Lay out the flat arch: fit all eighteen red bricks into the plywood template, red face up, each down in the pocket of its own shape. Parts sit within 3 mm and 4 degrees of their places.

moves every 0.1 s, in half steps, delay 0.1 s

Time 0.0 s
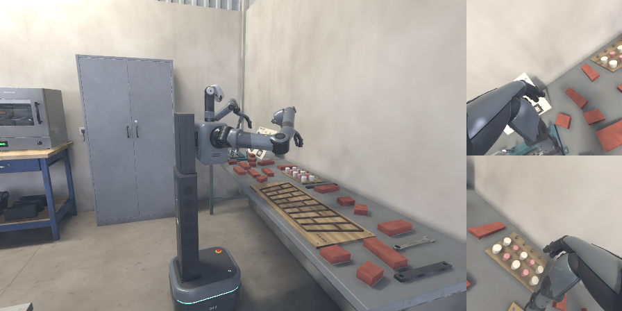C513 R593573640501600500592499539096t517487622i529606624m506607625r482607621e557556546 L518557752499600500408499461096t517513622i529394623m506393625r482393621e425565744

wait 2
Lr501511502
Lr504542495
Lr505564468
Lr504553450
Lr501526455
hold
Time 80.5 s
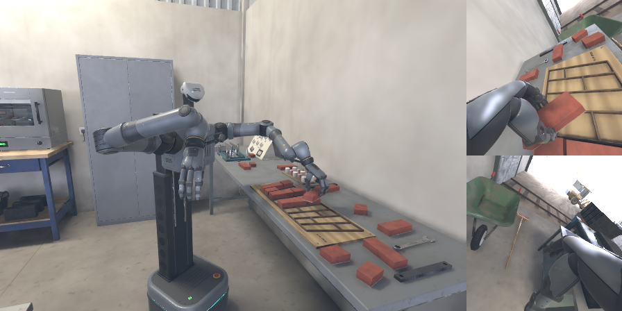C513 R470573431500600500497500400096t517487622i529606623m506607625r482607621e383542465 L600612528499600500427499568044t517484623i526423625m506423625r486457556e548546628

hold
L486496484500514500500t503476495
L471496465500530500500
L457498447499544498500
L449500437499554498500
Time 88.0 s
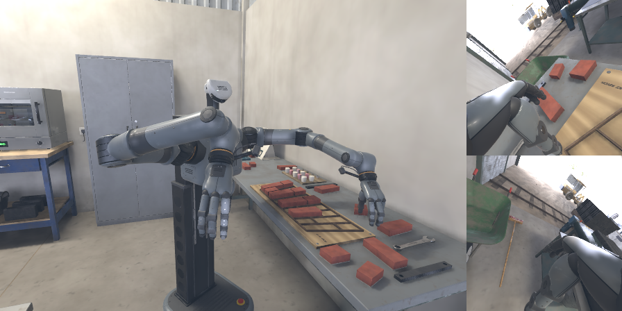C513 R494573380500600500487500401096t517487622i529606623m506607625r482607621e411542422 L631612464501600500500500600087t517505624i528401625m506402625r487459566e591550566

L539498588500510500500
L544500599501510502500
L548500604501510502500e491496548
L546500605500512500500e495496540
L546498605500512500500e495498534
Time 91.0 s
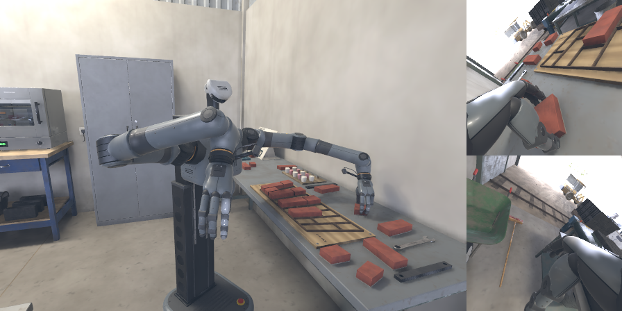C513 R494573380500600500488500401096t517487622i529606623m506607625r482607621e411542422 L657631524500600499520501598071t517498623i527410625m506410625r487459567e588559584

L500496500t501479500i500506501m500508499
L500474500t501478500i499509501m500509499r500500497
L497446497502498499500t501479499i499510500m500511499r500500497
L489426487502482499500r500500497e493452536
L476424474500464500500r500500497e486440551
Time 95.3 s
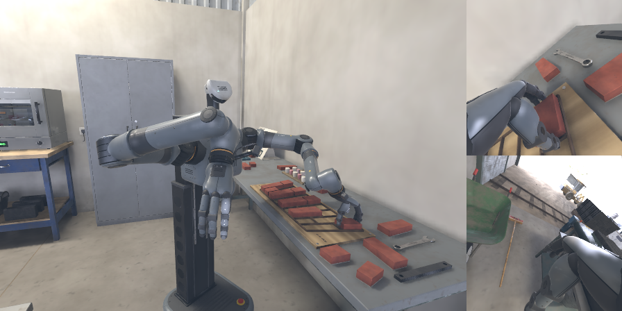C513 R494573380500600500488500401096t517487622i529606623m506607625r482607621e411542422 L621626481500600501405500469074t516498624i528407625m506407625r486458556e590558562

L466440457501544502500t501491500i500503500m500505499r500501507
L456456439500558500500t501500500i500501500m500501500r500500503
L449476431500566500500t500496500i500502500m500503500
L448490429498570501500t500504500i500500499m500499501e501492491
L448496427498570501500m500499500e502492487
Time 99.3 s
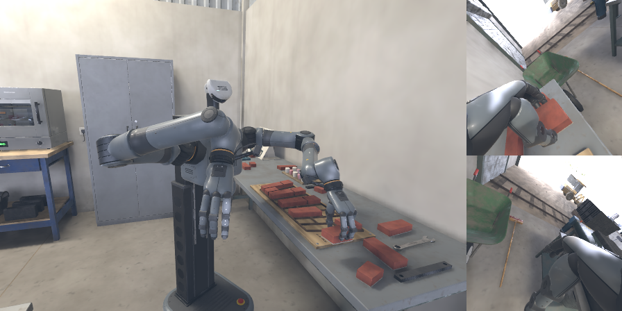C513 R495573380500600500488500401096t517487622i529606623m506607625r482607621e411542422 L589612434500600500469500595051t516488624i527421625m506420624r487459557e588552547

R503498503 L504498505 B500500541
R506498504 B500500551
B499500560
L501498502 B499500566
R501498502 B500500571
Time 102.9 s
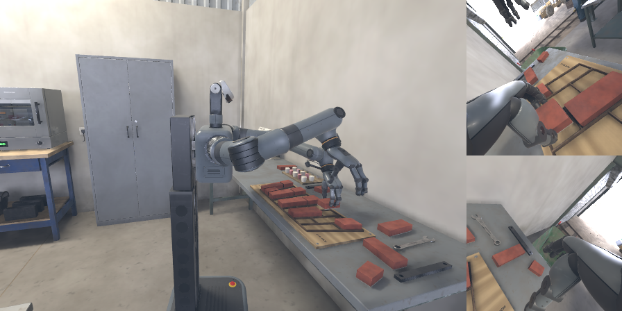C513 R598574447500600500561500420096t517487622i529606623m506607625r482607621e509542419 L611618511500600500483500598051t517488624i527421625m506420624r486458557e556559606

hold
hold
hold
hold
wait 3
L502518506501498502500
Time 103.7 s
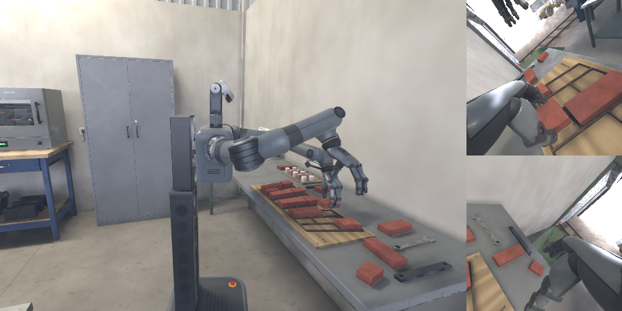C513 R598573447500600500561500420096t517487622i529606623m506607625r482607621e509542419 L612618511500600500483500599051t517488624i527421625m506420624r486458557e556558606

L503536508499498504500
L500538506499500504500
L499528503t503481498i499509499m500509499
L500524500t501494500i500503500m500503500
L500518500t500501500i500499500m500499500
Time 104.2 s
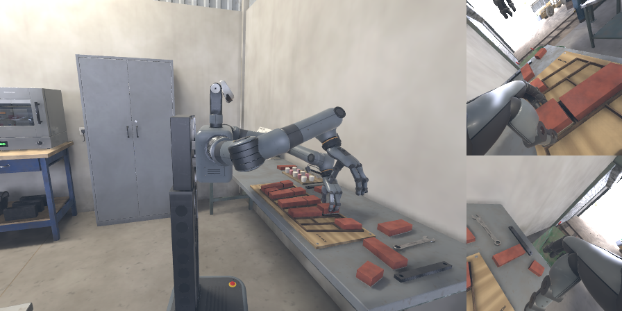C513 R598573447500600500561500420096t517487622i529606623m506607625r482607621e509542419 L612625512497600500482499598051t517488624i527421625m506420625r486458557e556563605

L498510501t499501500i500499500
L498502501t499501500i500498500m500498500
Lt500502500i500498500m500498500
Lt500503500i500496500m500496500
Li500497500
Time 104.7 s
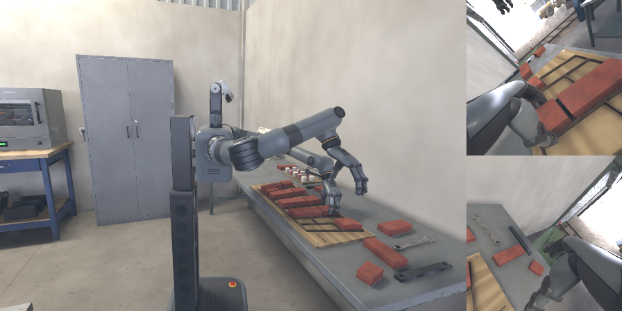C513 R598573447500600500561500420096t517487622i529606623m506607625r482607621e509542419 L612628512498600500482499598057t517491624i527418625m506417625r486458557e556564605

Rr500499500 L500500500t500501500m500498500r500501504
Rr502480501 Lr500502506
Rr504448488 Lt500499500r500502507
Rr505437459 Lr500501506
Rr503456448 Lr500500504
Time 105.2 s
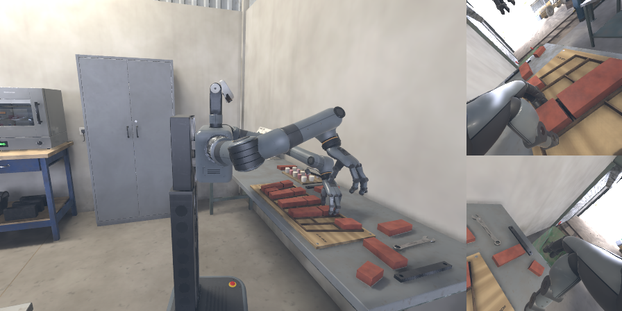C513 R598573447500600500561500420096t517487622i529606623m506607625r485571618e509542419 L612628512498600500482499598061t517493624i527415625m506415625r487460563e556564605

Rr501483459
hold
Rr500500494 Lr500500501
R499502498500502500500t500502501i500498501m500497500 L500494500t500503500i500496500m500497500
R501510491500514500500t500505501i500496501m500495500 L500470500
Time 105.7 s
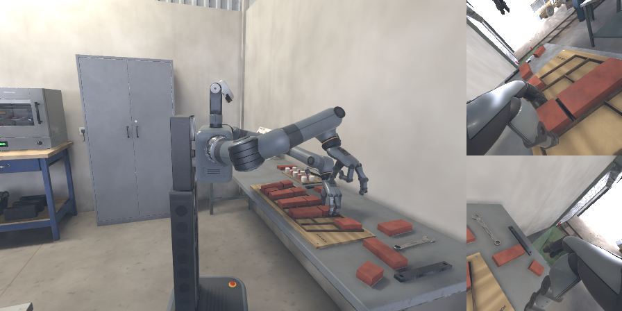C513 R598573447500600500560500420096t517487622i529606623m506607625r487540568e509542419 L612628512498600500482499598061t517492624i527415625m506415625r487460566e556564605

R504522480500528500500m500495500r500500499 L500442500e503464509
R506534468500542500500t500504501i499495501m500495500 L498424501i500499500
R507546458500554500500t500506501i500498500m500499500 L498414505502500499500
R509552452498564501500t500513502i500495501m500496500r500500498 L495412523501498497500
R509556451498568501500t500503501i500499500m500499500r500499500e537512515 L493416547
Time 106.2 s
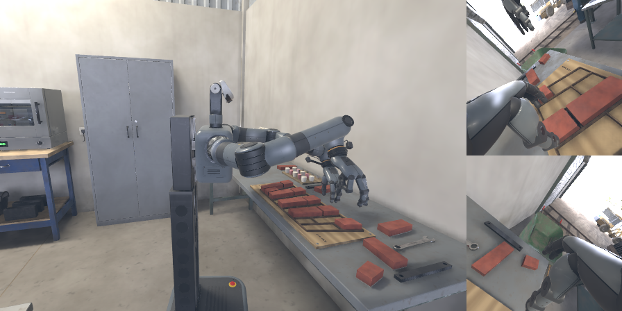C513 R600582439500600501528501404089t517495624i528600625m506601625r487540567e514546420 L611610513499600501482499598067t517495624i527411625m506412625r487460567e556556607

R509556452498568501500t500498500m500498500r500500501e537498517 L489432578500496500500e480466572
R509552451498568501500r500500501e538498519 L484450601501494502500e471470588
R509556451498568501500t500497499e541504522 L481464617501492502500e460480598
R508558449498568501500e543504526 L478474622501492502500e449486600
R509562451497568499500e546506529 L481478623500492500500e441484594
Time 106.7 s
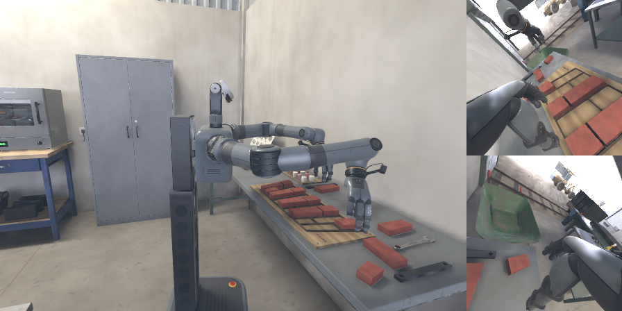C513 R602598425499600501463500407087t517495624i528599625m506599625r487540567e525548425 L608595538499600500476500597067t517495624i527411625m506412625r487460567e550547628

R508566449497566499500e544516531 L479480625501492502500
R507570453498560501500 L479478625501492502500
R505574458500554500500 L479478625501492502500
R503570472499538498500 L479480623501492502500
R501560483497522499500 L479478625501492502500
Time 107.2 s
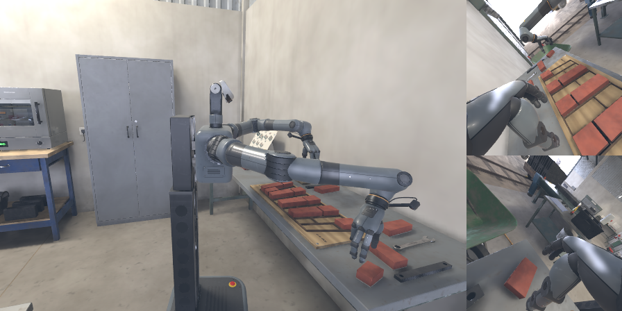C513 R604616412499600501419500442088t517495623i528599625m506599625r487540567e538555434 L602588571500600500469500595067t517495624i527411625m506412625r487460567e532543651

R500534494 L479478625501494502500e426474542
L479478625501494502500
L479478625500492500500
L479478625500492500500
L482478627501492502500
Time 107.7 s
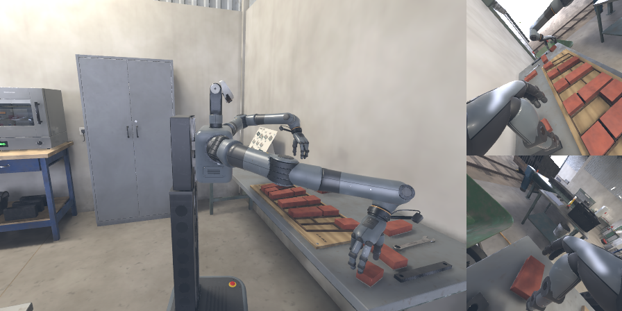C513 R604622411500600500415500447088t517495623i528599625m506599625r487540567e540559437 L597582605500600500462500593067t517495624i527411625m506412625r487460567e511538663

L481478625501492502500
L483478622501492502500
L482480614503492501500
L485484592503494501500
L489488567500496500500
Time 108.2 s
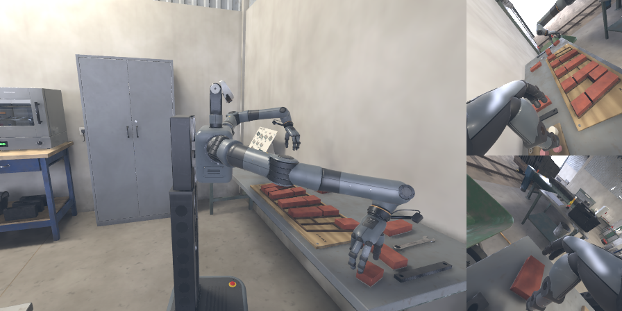C513 R605622411500600499416500446088t517495623i528599625m506599625r487540567e540559437 L591576637500600500455500590067t517495624i527411625m506412625r487460567e496534666

L493490547
L495494535500498500500
L498496518
hold
L500500500
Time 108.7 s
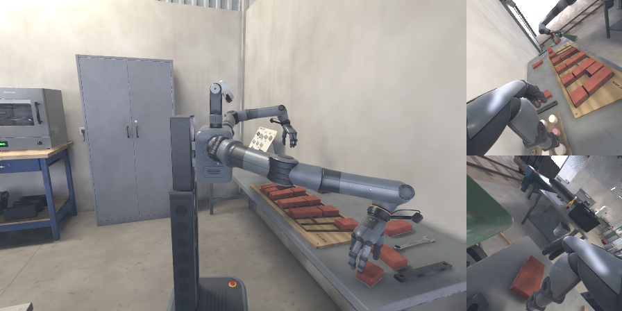C513 R605622411500600499416500446088t517495623i528599625m506599625r487540567e540559437 L590574647500600500454500589067t517495624i527411625m506412625r487460567e494533666

hold
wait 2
R511512494502498499500t500502500
R520524489t500507501i500498500m500497500r500500499
R516530492t500502500m500498500r500501500
R506526498500498500500t500506500i499493500m500493500r500500501
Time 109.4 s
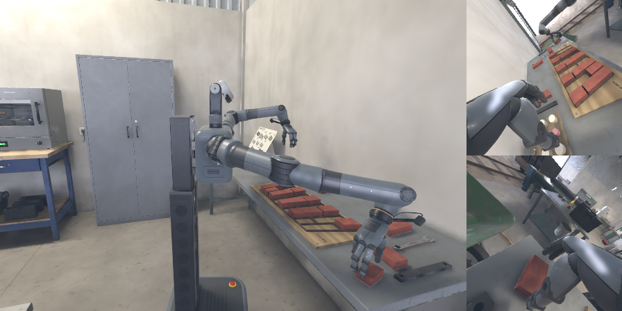C513 R607625409500600500416500446085t517497624i528598625m506598625r487540567e543561440 L590575647500600500454500589067t517495624i527411625m506412625r487460567e494533666

R499516498t500509500i499489500m500488500r500500501
Rt500509500i499490500
R500500500i500499500m500498500r500500499
Rt500514501i500498501m500497500r500500497
R501494502t501521500i500495501m500494499
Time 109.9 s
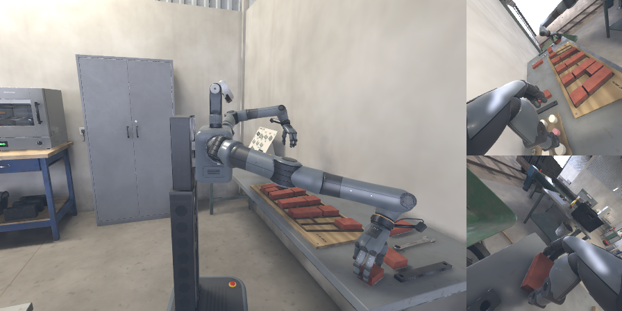C513 R607628409500600501416500445071t517502624i527590625m506590625r487540567e544562442 L590574647500600500454500589067t517495624i527411625m506412625r487460567e494533666

R500470500i500493501m500492499r500500497
R498444505t501519499i499489500m500488499r500500497
R491430529500502500500r500500497
R481432557500504500500r500500497
R474450585500504500500t501520499r500500497e476458472 Le500500500
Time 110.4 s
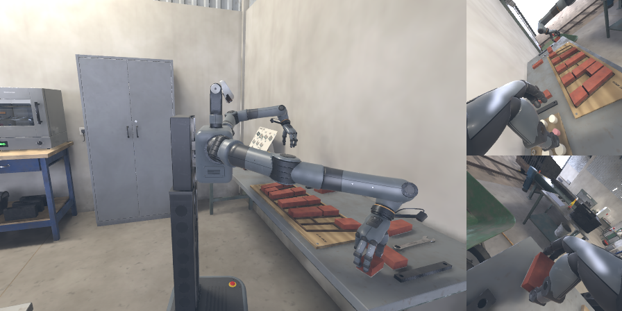C513 R607619412500600500416500445069t517505624i528591625m506591625r487540562e542558438 L590575646500600500454500589067t517495624i527411625m506412625r487460567e494533666

R466472605500506500500e482454483 Le500498500
R460488613501508502500r500501497e486464490
R458494618501508502500e497478497
R458498620501508502500e503486503
R459498622503508501500r500501499e510478511
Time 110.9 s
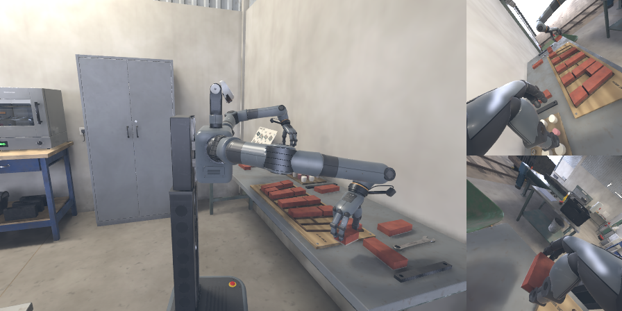C513 R598612439501600499413500450069t517505624i528590625m506590625r487541558e537548433 L590575647500600500454500589067t517495624i527411625m506412625r487460567e494533666

R459500622503506501500e520468523
R461498621501506502500e522462528
R461496621501508502500e526472531
R458498620503508501500e528490533
R460498617503508501500
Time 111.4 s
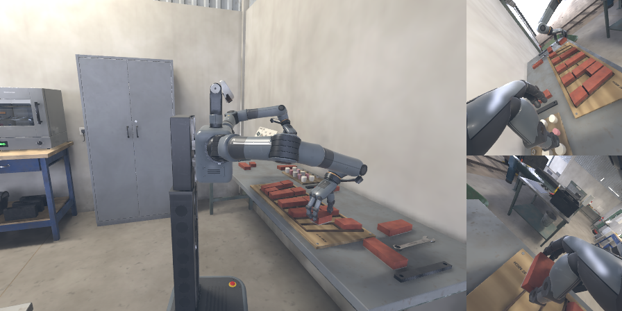C513 R587612471500600499410500456069t517505624i528590625m506590625r487542557e542541439 L590575647500600500454500589067t517495624i527411625m506412625r487460567e494533666

R460498619503508501500
R459498622502508499500
R459498622500508500500
R461498621503508501500
R460498619503506501500e534508562
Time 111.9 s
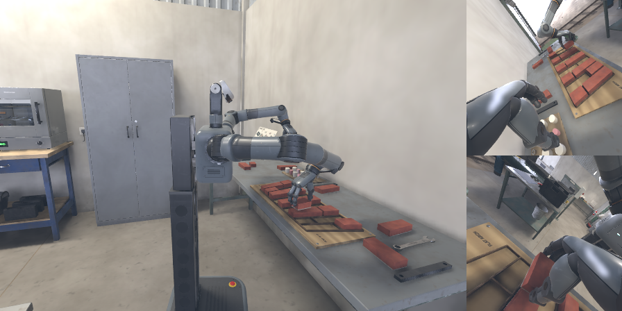C513 R576612503500600499407500463069t517505624i528590625m506590625r487542557e551544450 L590575647500600500454500589067t517495624i527411625m506412625r487460567e494533666

R460500619502506499500
R462500617502508499500
R463504610502508499500
R468512598502506499500
R475524574503504501500
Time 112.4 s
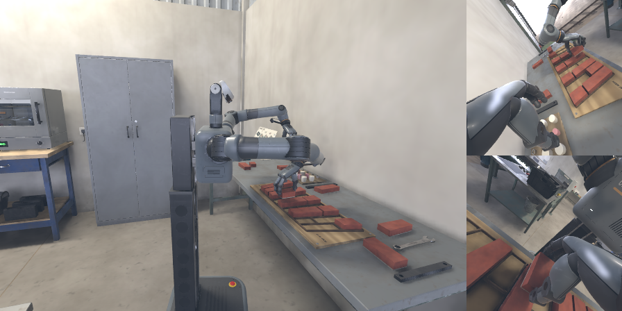C513 R566613534500600499405500469069t517505624i528590625m506590625r487542557e559547469 L590575647500600500454500589067t517495624i527411625m506412625r487460567e494533666

R483532548
R491522524502502499500
R498506507
hold
hold
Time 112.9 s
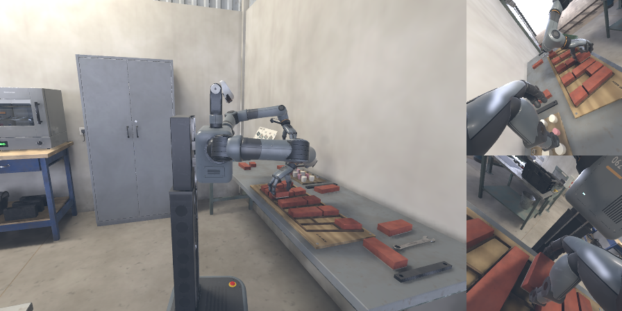C513 R563618546500600500404500471069t517505624i528590625m506590625r487542557e561552478 L590575647500600500454500589067t517495624i527411625m506412625r487460567e494533666

R505514496503500501500t503520499r500501499
R509528495504500501500
R507530496
R503524497t501515499i499493500m500492499
R500520500t500505500i500498500m500497500
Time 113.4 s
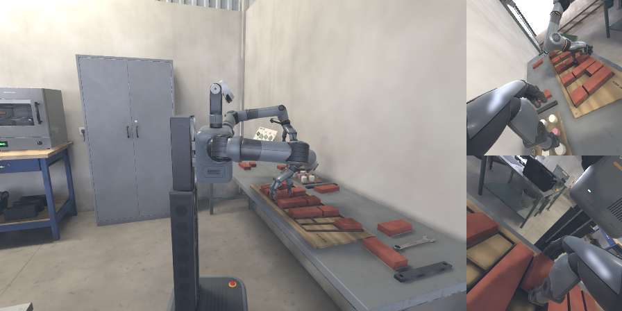C513 R564623545500600502404500471069t518505624i528590625m506590625r486543556e561554478 L590575647500600500454500589067t517495624i527411625m506412625r487460567e494533666

R498516501t499500500i500501500m500501500
R498510501t500499500m500502500
Rt500499500i500502500m500502500
Ri500501500
hold
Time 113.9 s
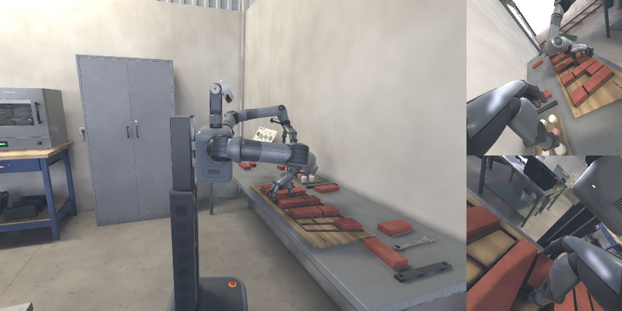C513 R564627545500600502404500471074t517502624i528592625m506592625r486543556e561556478 L590575647500600500454500589067t517495624i527411625m506412625r487460567e494533666

R500496500t500499500i500502500m500502500 L503502503500496500500t500499500i500502500m500502500
R500472500t500497501m500503500 L524512519500482500500t500498500i500501500
R502446499 L545524540500464500500t501490500i500504500m500505499r500500498
R502430499t500498500i500501500m500503500r500499502 L561536555500448500500t500501500i500499500m500501500r500500501
R501422496498500501500t500498500i500502500r500499505 L567542566500438500500t500492500i500505500m500504500r500500499e521510499
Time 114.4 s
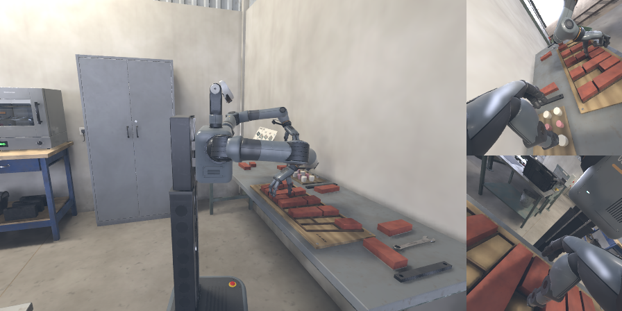C513 R564619545500600502404501471079t517499625i528594625m506595625r486543556e561553477 L597578653500600500438500578059t517490624i527414625m506415624r487460566e496534666

R504418482498498501500t500498499r500499505 L564542569500432500500t500503500i500500499m500498501r500500501e516508499
R509422465498494501500r500499505 L557540567500430500500i500500499e515510499
R515436438498490501500r500499505 L547538564502430499500i500498500m500498500
R522452414498486501500t500499500r500499505e479464439 L538536563501430497500
R524468397500484500500e471454434 L531534559501430497500
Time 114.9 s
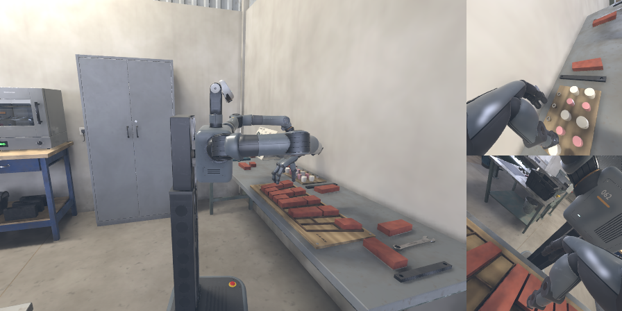C513 R566599535500600501406500466083t517498624i528596625m506597625r487541564e559542470 L612590671498600499404499526062t517492624i527414624m506414625r487460567e501538666

R525478388498482501500r500499502e463444434 L524532557501430497500
R524482386498482501500e459442442 L515528556502430499500
R526484385498482501500e456448445 L509528556502430499500
R528486383498482501500e453452450 L502528554502430499500
R528486383498482501500e452454457 L494526551502430499500
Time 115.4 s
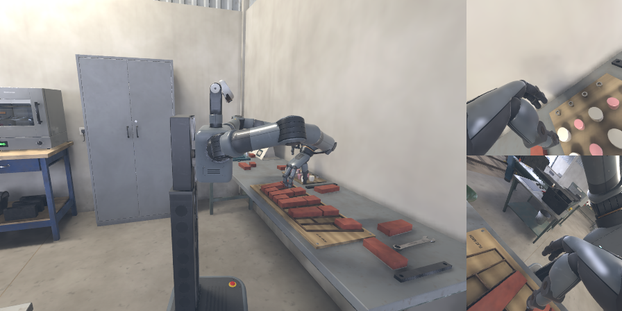C513 R573593505500600501413500451083t517497624i528596625m506597625r487540567e549529453 L616598686499600499407498462062t517493624i527414625m506414625r487460567e504540666

R526486385498482501500e451460462 L488522551502430499500
R526486385498480501500e452466466 L485524549502430499500
R528484385497480499500e455478467 L481526549502430499500
R528484385497482499500e455490462 L481526549500430500500
R528486383498482501500e461498465 L481528549500430500500
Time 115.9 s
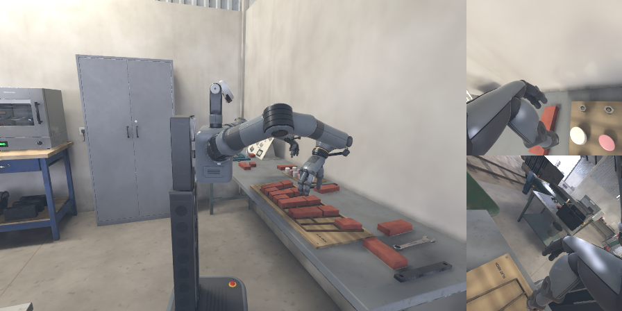C513 R580589474500600501423501436083t517497624i528596625m506597625r487540567e535519442 L612605700500600499450499414062t517493624i527414625m506414625r487460567e509544665

R528486383498482501500 L482532546500430500500
R527486387497482499500 L482540546501432502500
R525486392497482499500 L483546544501438502500
R521488408497486499500 L488552532503454501500
R518492428498490501500 L492552520502470499500
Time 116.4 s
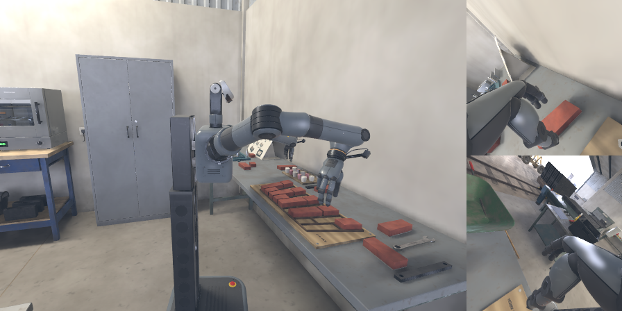C513 R586585444500600501434501424083t517497624i528596625m506597625r487540567e525520433 L608615712500600499508499400062t517493624i527414625m506414625r487460567e521553659

R512494449496492501500 L495532510500486500500
R507496466497494499500
R504498482 L500500500
hold
hold
